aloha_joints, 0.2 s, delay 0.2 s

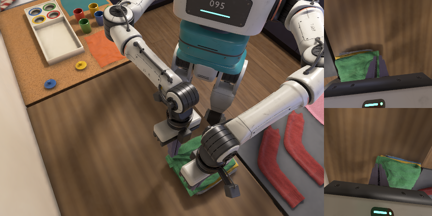R joints 95 3 -96 65 88 -81 8, 564 23 128, 18 1 -98, -80 58 -14, 3. L joints 103 13 -117 55 -68 71 93, 634 120 129, 14 -4 -99, 81 -57 14, 8. Torso joints 351. Base. Camera 798 88 808, -47 -21 -86, -39 92 -1
[1.802, 0.225, -2.043, 0.965, -1.194, 1.233, 1.615, 0.06, 1.654, 0.046, -1.683, 1.136, 1.537, -1.415, 0.144, 0.02, 0.351, 0.000, 0.000, 0.000]

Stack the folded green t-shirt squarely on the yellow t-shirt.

[1.895, 0.447, -2.062, 1.314, -1.222, 1.183, 1.712, 0.21, 1.674, 0.018, -1.666, 1.297, 1.513, -1.435, 0.334, 0.24, 0.351, 0.000, 0.000, 0.000]
